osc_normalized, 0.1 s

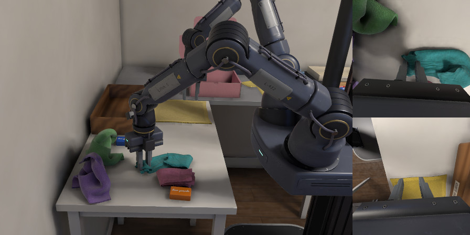R 399 -211 910, 0 0 -100, 100 -1 0, 36. L 559 85 786, 1 -1 -100, -87 -49 0, 17. Base. Camera 489 971 1371, -3 -91 -42, -100 2 3

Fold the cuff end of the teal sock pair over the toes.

[0.000, 0.000, 0.000, 0.000, 0.000, 0.000, 0.34, -0.009, -0.007, 0.000, 0.000, 0.000, 0.000, 0.85, 0.000, 0.000, 0.000]
